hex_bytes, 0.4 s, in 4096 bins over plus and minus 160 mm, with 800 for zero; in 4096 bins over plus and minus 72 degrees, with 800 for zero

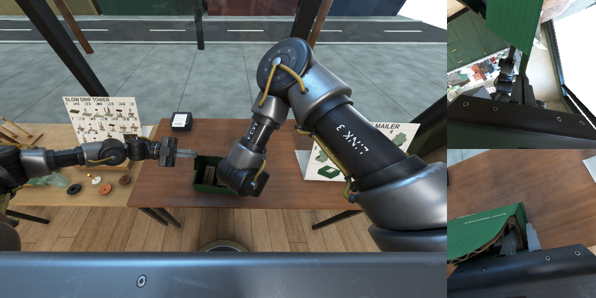R 96 544 312, 7 80 60, 99 0 -12, 20. L -112 457 331, 99 9 -6, 10 -55 83, 2. Base. Head 0 52. Camera 697, 0 79 62, 100 0 0

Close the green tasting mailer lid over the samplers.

7EE8656A18706BB812B21800800800800800800FFC800800800800800
